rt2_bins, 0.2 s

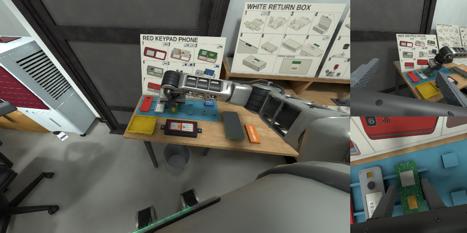R 527 -162 825, 38 -17 -91, -43 -90 -1, 48. L 428 281 1085, 59 -80 -7, -80 -58 -13, 110. Base. Camera 113 -25 1247, 61 -21 -77, -33 -95 0

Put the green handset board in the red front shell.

0 128 128 127 128 128 128 152 128 128 128 128 128 128 0 128 128 128
